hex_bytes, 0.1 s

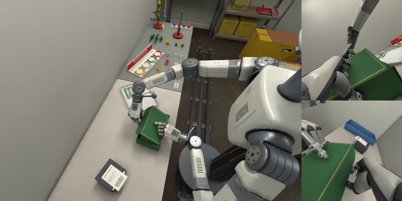R -55 808 426, 13 99 -5, -35 -1 -94, 13, tips 14 28 124, 15 67 125, 7 43 73, -9 41 65, -21 40 58. L 78 816 376, -59 69 41, 66 71 -25, 68, tips 16 9 123, 15 -104 124, 7 -43 74, -10 -40 66, -21 -39 60. Base. Camera 909, 2 81 59, 100 -2 0

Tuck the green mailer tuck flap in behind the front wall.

7EE80877D8067C27FADFD8008008008008008008008008008008008008008008007FD8037F783C80780374780080080080380D7F9800800800800800800800800800800800800
